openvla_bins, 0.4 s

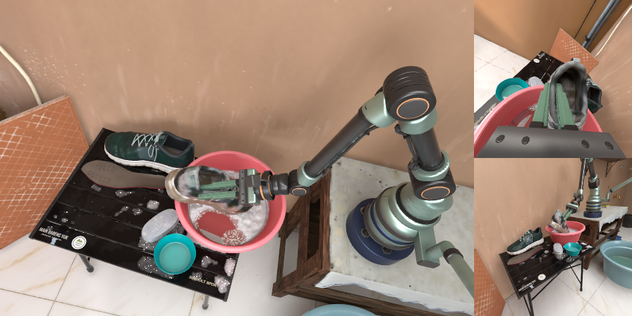R -81 84 805, -94 13 32, -1 -94 33, 11. Camera 1401, 16 -56 -82

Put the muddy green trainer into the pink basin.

139 134 145 117 129 136 17
